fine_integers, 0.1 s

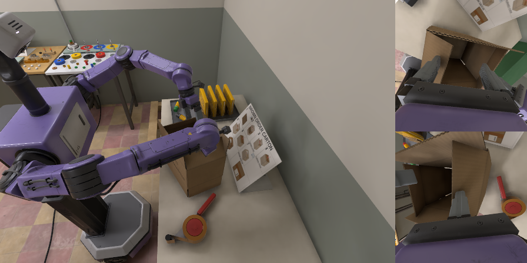R 636 -110 341, 3 45 -89, 49 -79 -38, 0. L 619 44 361, 19 -28 -94, 45 -83 34, 94. Base. Camera 552 -606 961, 9 69 -72, 99 -12 1
63614,-11027,34138,-26046,-6698,-1973,0,61873,4409,36103,27226,7035,1710,9400,0,0,0

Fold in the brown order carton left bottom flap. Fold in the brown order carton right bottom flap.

62602,-9089,31609,-26010,-6727,-1894,0,63207,2341,33168,27764,7152,1528,9400,-7,0,1
